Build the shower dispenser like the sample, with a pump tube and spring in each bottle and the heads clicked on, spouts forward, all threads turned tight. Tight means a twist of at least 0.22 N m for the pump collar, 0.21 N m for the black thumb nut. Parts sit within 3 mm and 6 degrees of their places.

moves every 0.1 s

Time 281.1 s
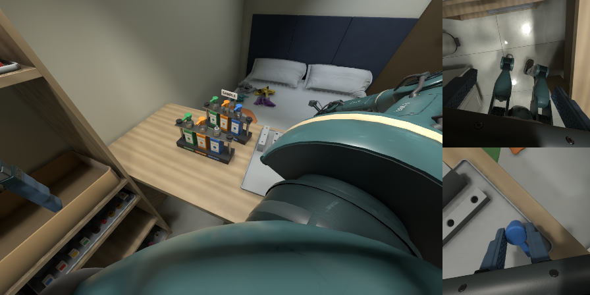C546 R602624399475587542583497556028e602533315 L426557263500600500571500570110e410476194 E455545

R461465507495514498500
R455470507494516499500
R454473505493518499500
R454476502493520499500
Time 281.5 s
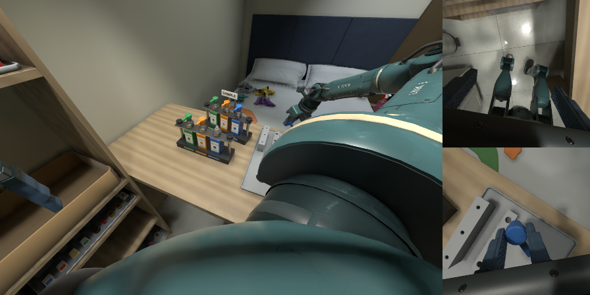C546 R583608402488592538594497535028e598520318 L426558263500600500571500570110e411476194 E455545

R452477500492521499500
R451478498492522500500
R451479496491522501500e490508515
R450481494491522501500e492521517
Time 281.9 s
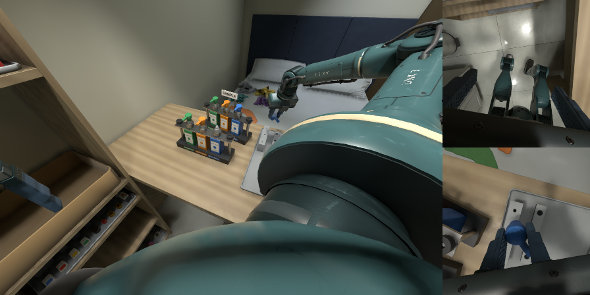C546 R562599402501596529600498505028e592518324 L426558263500600500571500570110e411476194 E455545

R450481492491522501500
R455484489492521502500
R461486488493519502500
R461486487494518502500e478580519
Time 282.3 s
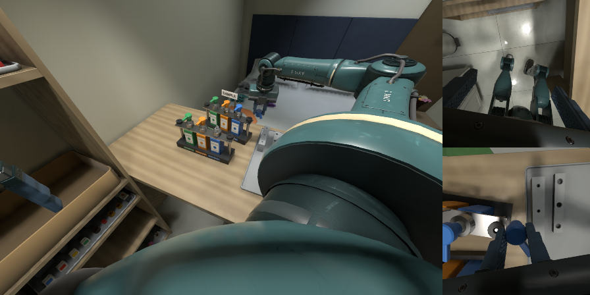C546 R542592398506598518597499475028e588538332 L426558264500600500571500570110e411476195 E455545

R456486484493519503500e464566520
R447482480493519503500e458538522
R446483476493518503500e462515520
R449485474494517503500e470501516
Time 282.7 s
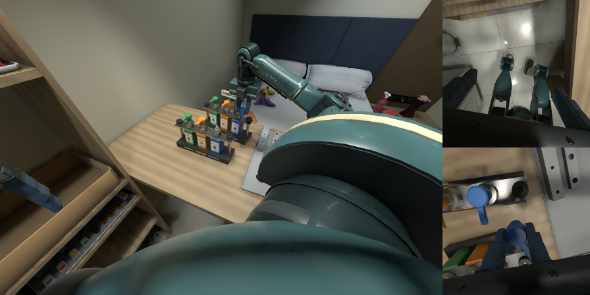C546 R525587391505599508588499452028e573556340 L426558263500600500571500570110e411476194 E455545

R452487473495516504500e475496513
R455489473495514504500e478494511
R459492474496511503500e481493509
R469497478498507502500e487494506
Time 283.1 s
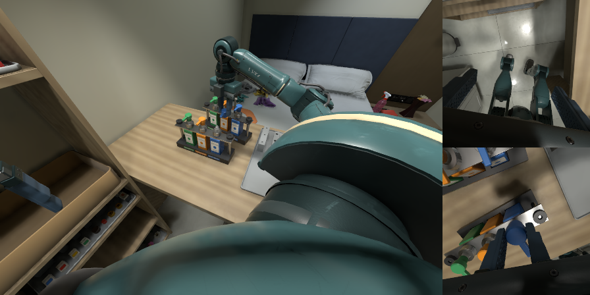C546 R503581379501600501574499433028e563554345 L426558263500600500571500570110e411476194 E455545

R481503486e494496503
R492505494499501501500e499498501
hold
R500501500
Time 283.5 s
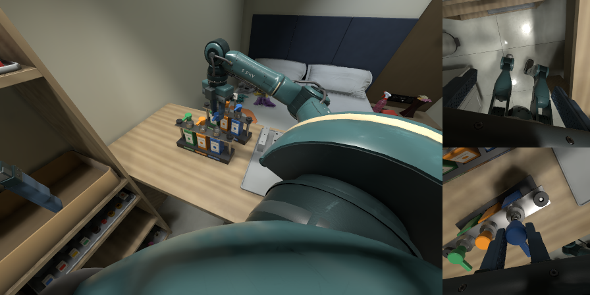C546 R498583375500600500572500430028e562553346 L426558263500600500571500570110e410476194 E455545

hold
R500500500
R499503500
R498509500500500499500e501498500
R498515500e502497500
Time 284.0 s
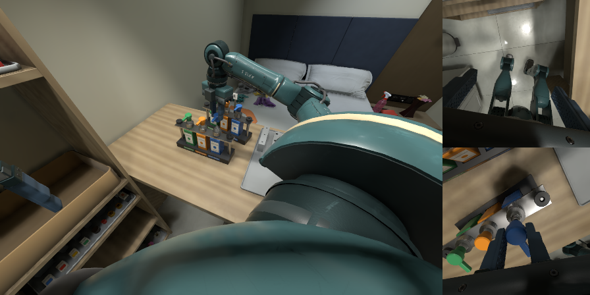C546 R498584375501600500572499430028e562553346 L426557263500600500571500570110e410476194 E455545

R499517500501500499500
R499517500
R500515500
R500511500
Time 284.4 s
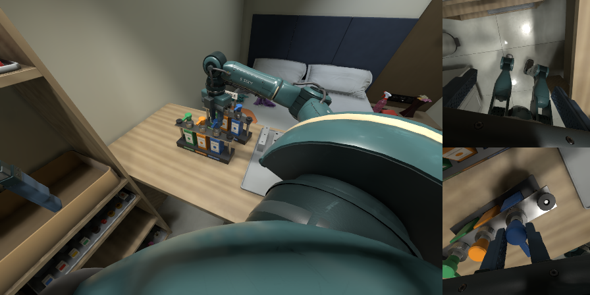C546 R497590375501600500572499431028e563553345 L426557263500600500571500570110e410476194 E455545

R500510500
R500510500
R500514501
R500517501
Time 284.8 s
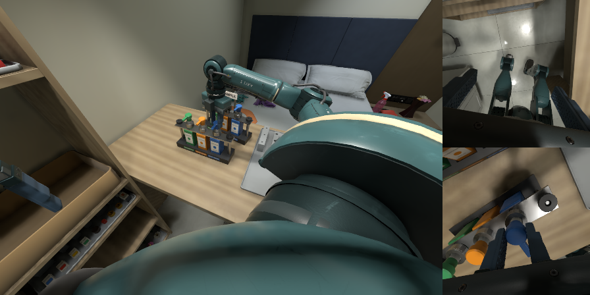C546 R497593375501600501572500430028e563554346 L426557264500600501571500570110e410476195 E455545

R501519501
R501520501
hold
hold
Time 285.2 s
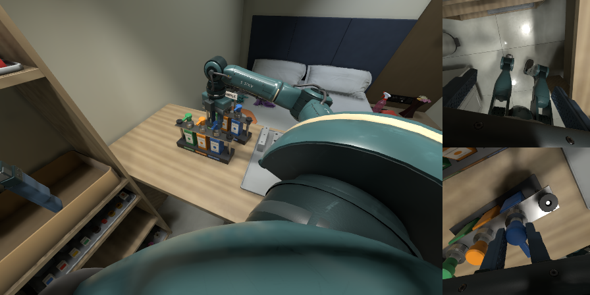C545 R497593376500600502572501431028e563554346 L426558264500600501571500570110e410476195 E455545

R501512501
R501506501
R501501501
R501498500
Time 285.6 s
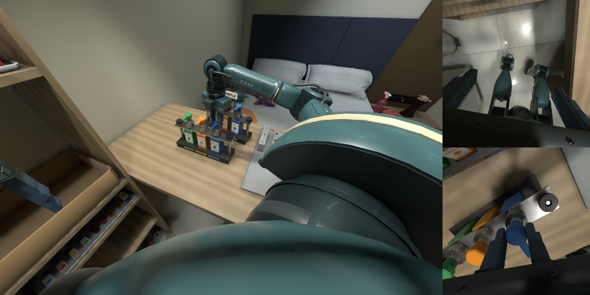C546 R497593375501600501572500431028e563554345 L426557263500600500571500570110e411476195 E455545

R501497500
hold
hold
R501498500499500499523
hold
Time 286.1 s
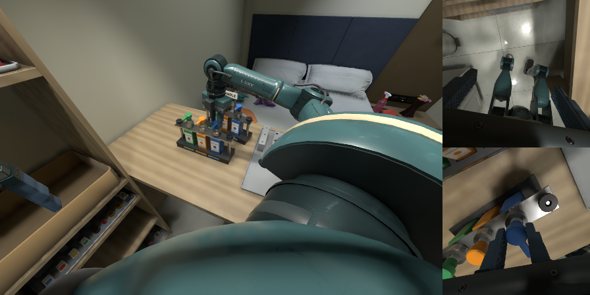C546 R497592375501600500572500431030e563554345 L426557263500600500571500570110e411476194 E455545

hold
hold
R499501500500500500500
hold
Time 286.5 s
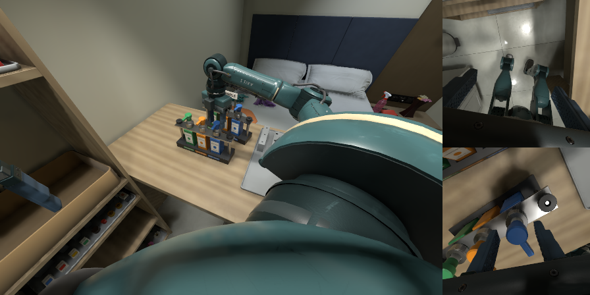C546 R497592375501600500572499431051e563554345 L426557263500600500571500570110e411476194 E455545

R500496500
R500489500
R500480500
R500472500
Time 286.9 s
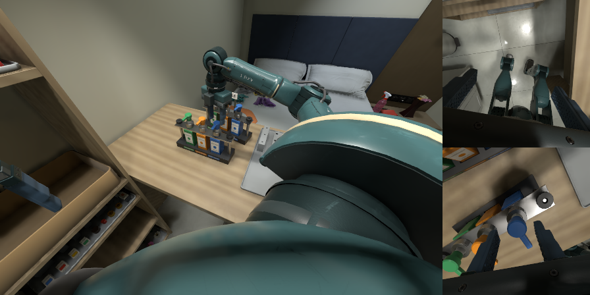C546 R497586375501600500572499431051e562553345 L426557263500600500571500570110e411476194 E455545

R500470500e497487503
R500476499e498484503
R501485500e499487502
hold
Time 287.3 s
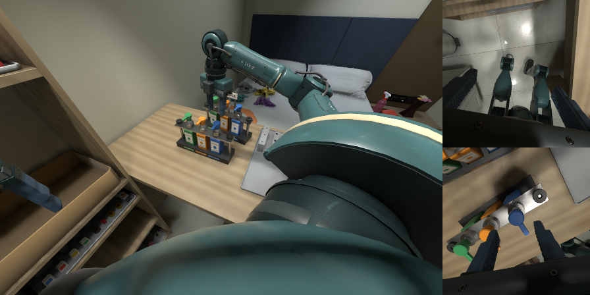C546 R497577375501600500572499430051e561547347 L426557263500600500571500570110e411476194 E455545

R500499500
hold
hold
hold
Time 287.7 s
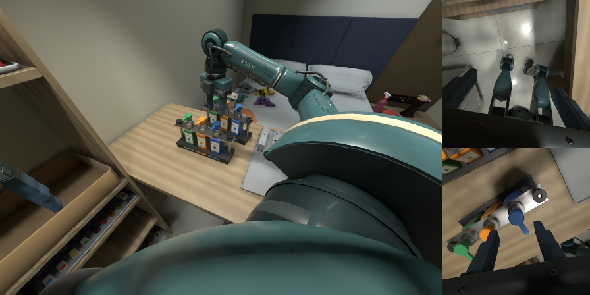C546 R497577375501600500572499430051e561547347 L426558263500600500571500570110e410476194 E455545

hold
hold
hold
hold
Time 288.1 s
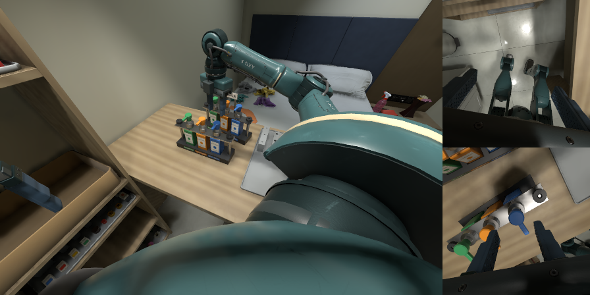C546 R497577375501600500572499430051e561547347 L426558263500600500571500570110e410476194 E455545

done
